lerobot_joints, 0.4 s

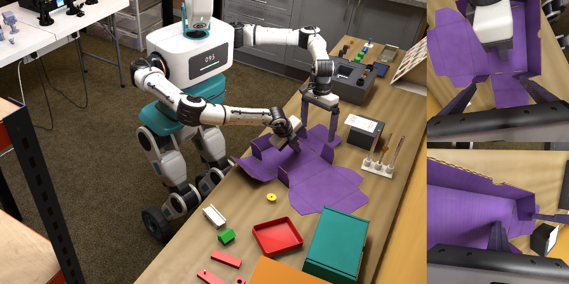R joints 93 10 -106 74 112 -45 64, 529 119 17, 8 55 -83, 11 82 56, 0. L joints 96 36 -89 84 -90 88 -49, 560 183 93, 15 -5 -99, -98 13 -16, 126. Torso joints 282. Base. Camera 1157 -957 1064, -54 53 -65, 68 73 2
{"right_j1.pos": 93.3, "right_j2.pos": 9.7, "right_j3.pos": -105.6, "right_j4.pos": 74.1, "right_j5.pos": 111.9, "right_j6.pos": -44.9, "right_j7.pos": 63.6, "right_grip.pos": 0, "left_j1.pos": 96.4, "left_j2.pos": 36.1, "left_j3.pos": -88.5, "left_j4.pos": 84.4, "left_j5.pos": -89.8, "left_j6.pos": 87.8, "left_j7.pos": -49.3, "left_grip.pos": 99, "t1.pos": 281.6, "forward.pos": 0.0, "left.pos": 0.0, "turn_left.pos": 0.0}

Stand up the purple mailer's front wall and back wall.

{"right_j1.pos": 92.7, "right_j2.pos": 9.3, "right_j3.pos": -105.9, "right_j4.pos": 73.6, "right_j5.pos": 112.1, "right_j6.pos": -45.6, "right_j7.pos": 63.0, "right_grip.pos": 0, "left_j1.pos": 97.1, "left_j2.pos": 27.2, "left_j3.pos": -88.5, "left_j4.pos": 66.7, "left_j5.pos": -85.8, "left_j6.pos": 94.2, "left_j7.pos": -58.3, "left_grip.pos": 99, "t1.pos": 280.7, "forward.pos": -0.1, "left.pos": 0.0, "turn_left.pos": 0.0}
